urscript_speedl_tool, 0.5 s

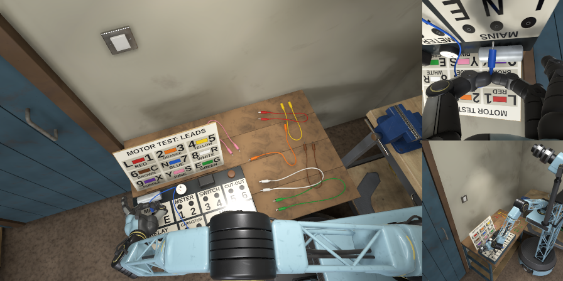R -314 1037 206, -5 67 74, -100 0 -7, 0, tips 0 -14 158, 30 95 176, 0 6 161, -30 96 176. Camera 1172, -6 91 42, 100 6 0

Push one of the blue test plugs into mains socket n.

speedl(in_tool([0.023, 0.003, 0.007, 0.00, 0.00, 0.00]), a=5)
rq_move(255)
set_thumb([0.000, -0.005, 0.002])
set_index([0.000, 0.009, -0.004])
set_middle([0.000, 0.009, 0.005])
set_ring([0.000, 0.008, -0.004])
